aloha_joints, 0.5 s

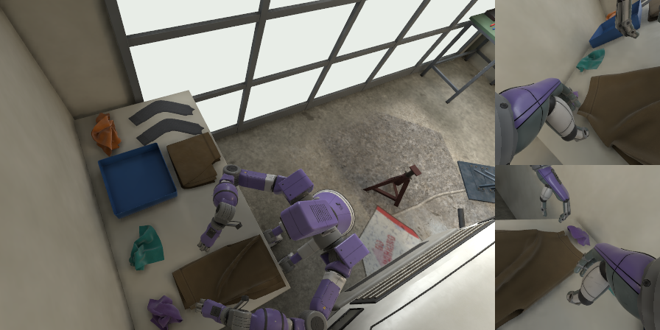R joints 104 51 -43 113 67 -91 31, 552 -185 132, -1 2 -100, 94 33 0, 41, tips 15 19 124, 21 75 125, 4 75 126, -13 75 122. L joints 127 28 -83 69 96 -53 -13, 690 40 104, 11 -9 -99, -62 77 -14, 46, tips 15 -17 124, 21 -77 125, 4 -77 125, -13 -78 122. Torso joints 268. Base. Camera 729 39 1469, -36 -32 -87, -83 54 15
[2.224, 0.492, -1.449, 1.212, 1.675, -0.925, -0.220, 0.47, 0.015, -0.017, 0.124, 0.021, -0.077, 0.125, 0.004, -0.077, 0.125, -0.013, -0.078, 0.122, 1.807, 0.887, -0.743, 1.974, 1.177, -1.581, 0.534, 0.43, 0.015, 0.019, 0.124, 0.021, 0.075, 0.125, 0.004, 0.075, 0.126, -0.013, 0.075, 0.122, 0.268, 0.000, 0.000, 0.000]

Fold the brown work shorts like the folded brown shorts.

[2.258, 0.317, -1.552, 1.052, 1.508, -0.907, 0.169, 0.40, 0.015, -0.021, 0.124, 0.021, -0.075, 0.125, 0.004, -0.075, 0.125, -0.013, -0.076, 0.122, 1.867, 0.680, -0.858, 1.623, 0.988, -1.476, 0.525, 0.43, 0.015, 0.019, 0.124, 0.021, 0.074, 0.125, 0.004, 0.075, 0.125, -0.013, 0.075, 0.122, 0.268, 0.000, 0.000, 0.000]
